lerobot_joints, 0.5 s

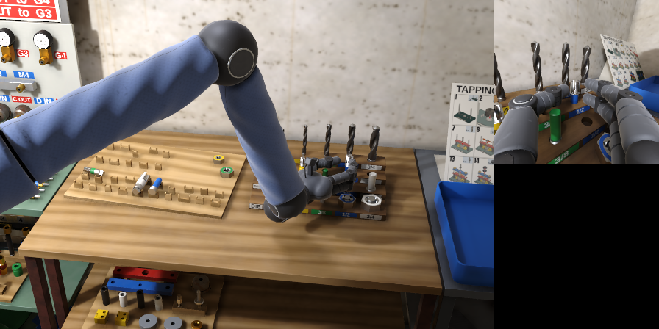R joints 23 112 -113 92 40 -68 -129, 55 -1236 98, 10 -99 1, -99 -10 0, 24, tips 0 -24 176, 15 23 178, -15 22 178. Torso joints 662. Base. Camera -827 -118 967, 64 -56 -53, -66 -76 1
{"j1.pos": 22.9, "j2.pos": 111.5, "j3.pos": -113.4, "j4.pos": 91.5, "j5.pos": 40.0, "j6.pos": -67.5, "j7.pos": -128.6, "grip.pos": 16, "thumb_x.pos": 0.0, "thumb_y.pos": -24.3, "thumb_z.pos": 176.3, "index_x.pos": 15.2, "index_y.pos": 23.1, "index_z.pos": 177.9, "middle_x.pos": -15.2, "middle_y.pos": 22.3, "middle_z.pos": 177.5, "t1.pos": 661.9, "forward.pos": 0.0, "left.pos": 0.0, "turn_left.pos": 0.0}

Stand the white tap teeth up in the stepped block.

{"j1.pos": 22.3, "j2.pos": 111.5, "j3.pos": -113.3, "j4.pos": 91.8, "j5.pos": 40.8, "j6.pos": -67.9, "j7.pos": -128.9, "grip.pos": 18, "thumb_x.pos": 0.0, "thumb_y.pos": -25.3, "thumb_z.pos": 176.3, "index_x.pos": 15.2, "index_y.pos": 24.0, "index_z.pos": 177.9, "middle_x.pos": -15.2, "middle_y.pos": 24.2, "middle_z.pos": 177.6, "t1.pos": 661.8, "forward.pos": 0.0, "left.pos": 0.0, "turn_left.pos": 0.0}
